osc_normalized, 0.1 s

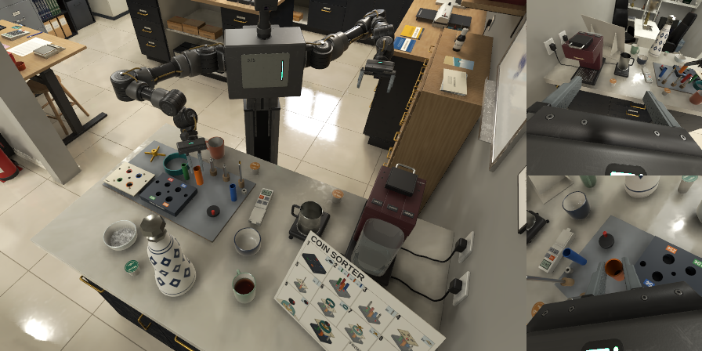R 556 -308 152, 69 16 -70, 22 -98 0, 28. L 338 433 361, 84 -41 -36, -46 -88 -8, 110. Base. Camera 1453 -108 1090, -67 5 -74, 8 100 0

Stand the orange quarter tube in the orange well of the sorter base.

[0.054, -0.129, 0.023, 0.000, 0.000, -0.069, 0.99, 0.000, 0.000, 0.000, 0.000, 0.000, 0.000, -1.00, 0.000, 0.000, 0.000]
